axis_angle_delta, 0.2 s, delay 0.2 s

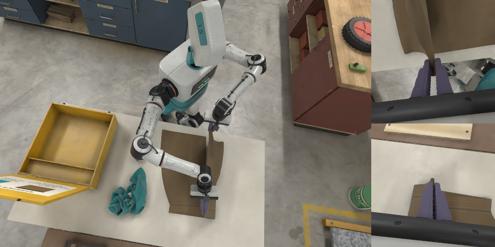R 594 -473 130, 47 -33 -82, -77 -61 -19, 3. L 339 -129 200, 0 0 -100, -83 -56 0, 11. Base. Camera 471 -674 1330, -20 37 -90, 74 67 11

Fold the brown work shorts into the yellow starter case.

right position: -1.5 -1.0 -0.3; rotation: 0.31 -0.10 -0.95 2.2; gripper: 0.1
left position: -2.7 -1.8 -0.4; rotation: -0.61 0.72 -0.33 0.1; gripper: 0.5
base: 0.0 0.0 0.0
